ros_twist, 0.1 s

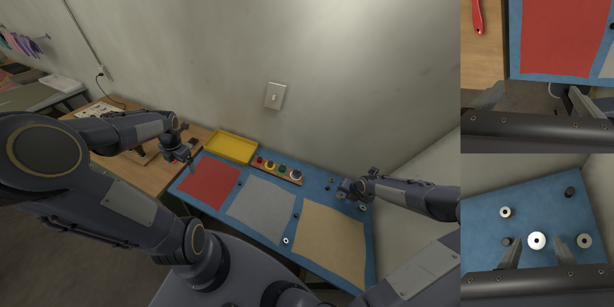R 578 -280 888, 42 -7 -91, -17 -98 0, 52. L 282 395 1027, 0 0 -100, 0 -100 0, 110. Base. Camera 41 37 1541, 58 31 -76, 47 -88 0

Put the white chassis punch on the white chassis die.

right_twist: {linear: {x: 0.012, y: 0.004, z: -0.029}, angular: {x: 0.00, y: 0.00, z: 0.00}}
right_gripper: {position: 0.052}
left_twist: {linear: {x: 0.000, y: 0.000, z: 0.000}, angular: {x: 0.00, y: 0.00, z: 0.00}}
left_gripper: {position: 0.110}
cmd_vel: {linear: {x: 0.000, y: 0.000}, angular: {z: 0.00}}
